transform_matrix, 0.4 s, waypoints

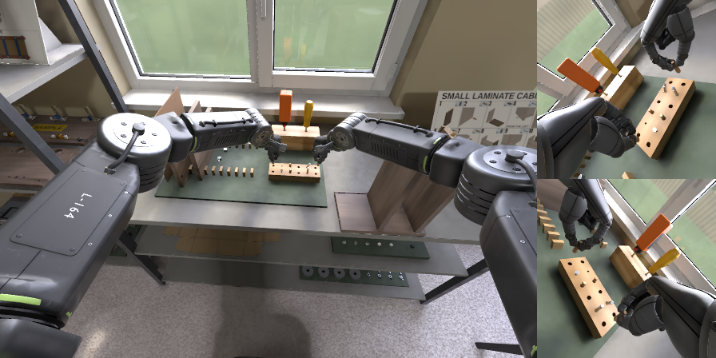R 695 -121 848, 0 0 -100, 94 34 0, 1, tips 13 34 103, 19 48 105, 5 47 104, -8 35 49, -18 35 44. L 696 29 846, -1 0 -100, -94 35 1, 1, tips 13 -34 103, 19 -46 104, 5 -48 104, -8 -35 49, -18 -34 44. Base. Head 4 47. Camera 135 5 1350, 68 5 -73, 7 -100 0
right matrix: -0.338 0.941 0.000 0.695 0.941 0.338 -0.004 -0.121 -0.003 -0.001 -1.000 0.848; gripper: 0.001; thumb: 0.013 0.034 0.103; index: 0.019 0.048 0.105; middle: 0.005 0.047 0.104; ring: -0.008 0.035 0.049; little: -0.018 0.035 0.044
left matrix: -0.346 -0.938 -0.007 0.696 -0.938 0.346 0.001 0.029 0.001 0.007 -1.000 0.846; gripper: 0.001; thumb: 0.013 -0.034 0.103; index: 0.019 -0.046 0.104; middle: 0.005 -0.048 0.104; ring: -0.008 -0.035 0.049; little: -0.018 -0.034 0.044
base: 0.000 0.000 0.000
head: 0.070 0.820

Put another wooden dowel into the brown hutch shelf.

right matrix: -0.339 0.941 0.001 0.695 0.941 0.339 -0.003 -0.201 -0.003 -0.001 -1.000 0.928; gripper: 0.000; thumb: 0.013 0.037 0.102; index: 0.019 0.045 0.104; middle: 0.005 0.045 0.104; ring: -0.008 0.034 0.049; little: -0.018 0.035 0.043
left matrix: -0.347 -0.938 -0.007 0.696 -0.938 0.347 0.001 0.029 0.001 0.007 -1.000 0.847; gripper: 0.000; thumb: 0.013 -0.036 0.103; index: 0.019 -0.044 0.104; middle: 0.005 -0.045 0.104; ring: -0.009 -0.036 0.049; little: -0.018 -0.034 0.045
